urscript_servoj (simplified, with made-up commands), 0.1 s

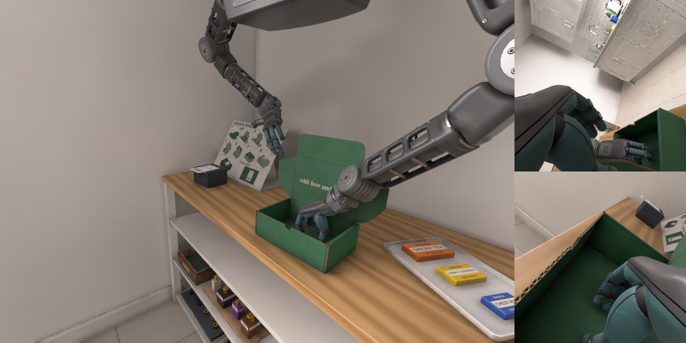R joints -8 39 -76 89 34 -16 -43, 35 -82 797, -1 0 -100, -4 100 0, 36, tips 16 20 124, 23 71 125, 6 72 124, -10 40 65. L joints 29 65 -97 117 -65 41 35, 100 118 1009, 0 -57 -82, 82 46 -33, 46, tips 15 -16 125, 23 -78 125, 6 -78 126, -10 -40 66. Torso joints 721. Base. Camera -508 -445 1185, 65 71 -29, 74 -67 3
right: servoj([-0.1475, 0.6736, -1.3249, 1.5477, 0.5906, -0.2734, -0.7444])
right: rq_move(158)
right: set_thumb([0.016, 0.020, 0.124])
right: set_index([0.023, 0.071, 0.125])
right: set_middle([0.006, 0.072, 0.124])
right: set_ring([-0.010, 0.040, 0.065])
left: servoj([0.5089, 1.1263, -1.6998, 2.0505, -1.1309, 0.7162, 0.6073])
left: rq_move(132)
left: set_thumb([0.015, -0.016, 0.125])
left: set_index([0.023, -0.078, 0.125])
left: set_middle([0.006, -0.078, 0.126])
left: set_ring([-0.010, -0.040, 0.066])
set_torso([0.721])
set_base([0.000, 0.000, 0.0000])

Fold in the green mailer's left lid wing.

right: servoj([-0.1277, 0.6636, -1.3510, 1.5122, 0.6150, -0.2452, -0.7589])
right: rq_move(147)
right: set_thumb([0.015, 0.019, 0.124])
right: set_index([0.023, 0.075, 0.125])
right: set_middle([0.006, 0.074, 0.125])
left: servoj([0.4777, 1.0301, -1.7062, 1.9649, -1.1408, 0.6770, 0.6057])
left: rq_move(131)
left: set_index([0.023, -0.077, 0.125])
left: set_middle([0.006, -0.077, 0.125])
set_torso([0.720])
set_base([0.000, 0.000, -0.0001])
